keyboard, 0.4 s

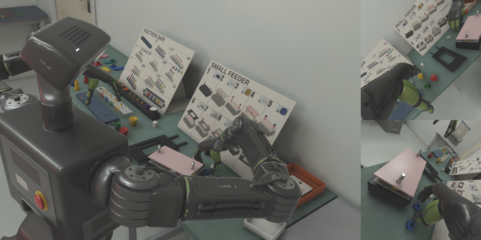R 124 736 959, -1 100 1, -75 -1 66, 34, tips 15 22 124, 24 71 125, 7 71 125, -10 40 66, -22 39 59. L -247 597 1153, 0 100 0, -92 0 -39, 96, tips 15 9 124, 21 -103 125, 4 -102 125, -12 -103 122, -28 -102 104. Base. Camera 1563, 2 50 87, 100 -5 0

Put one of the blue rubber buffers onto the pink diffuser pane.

R> f8 L> x1
